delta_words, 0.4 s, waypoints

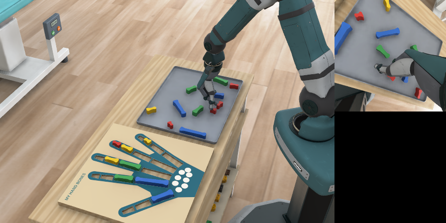R 176 963 1219, 47 80 -37, -63 60 49, 0, tips 55 42 118, 20 45 119, 5 41 64. Base. Camera 1001, 0 64 77, 100 0 0

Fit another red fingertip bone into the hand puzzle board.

R down 19t500498500i500500500m500499500 B500500500
